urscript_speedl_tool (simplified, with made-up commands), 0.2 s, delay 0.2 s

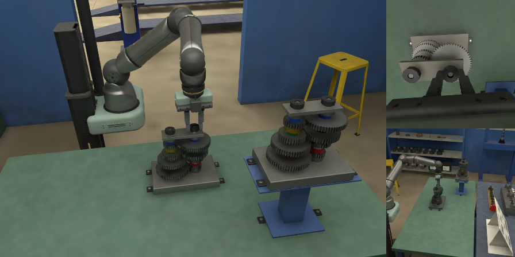R -9 580 896, 0 100 0, 98 0 19, 31. Base. Camera 797, -1 55 84, 100 2 0

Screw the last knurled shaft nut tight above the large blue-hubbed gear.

speedl(in_tool([0.000, 0.000, 0.000, 0.03, 0.02, -1.31]), a=5)
rq_move(158)
set_base([0.000, 0.000, 0.00])
